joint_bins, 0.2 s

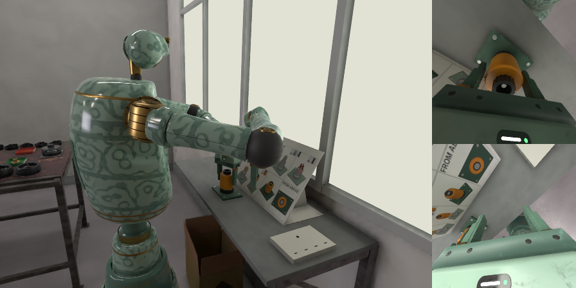R joints 84 48 -83 116 -134 114 65, 414 -202 1033, 0 -1 -100, -58 -82 0, 80. L joints 80 18 -97 97 104 -96 135, 415 33 926, 0 0 -100, -42 91 0, 74. Torso joints 389. Base. Camera -45 -941 1404, 37 89 -28, 92 -38 1

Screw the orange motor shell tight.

128 128 128 128 128 128 128 186 128 127 127 127 128 128 133 78 128 128 128 128
